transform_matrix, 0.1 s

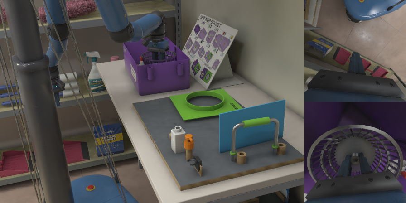R 480 23 901, 0 0 -100, -42 91 0, 27. L 71 431 670, 0 0 -100, -100 -3 0, 0. Base. Camera -422 -1358 1487, 47 77 -43, 84 -55 -6
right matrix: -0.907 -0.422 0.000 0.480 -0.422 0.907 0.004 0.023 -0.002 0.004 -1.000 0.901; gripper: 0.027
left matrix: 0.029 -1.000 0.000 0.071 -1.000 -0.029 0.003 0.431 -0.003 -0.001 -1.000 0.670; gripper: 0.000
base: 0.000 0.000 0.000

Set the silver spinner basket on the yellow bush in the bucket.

right matrix: -0.907 -0.422 -0.001 0.480 -0.422 0.907 0.001 0.022 0.000 0.001 -1.000 0.892; gripper: 0.000
left matrix: 0.029 -1.000 -0.001 0.072 -1.000 -0.029 0.004 0.431 -0.004 0.001 -1.000 0.670
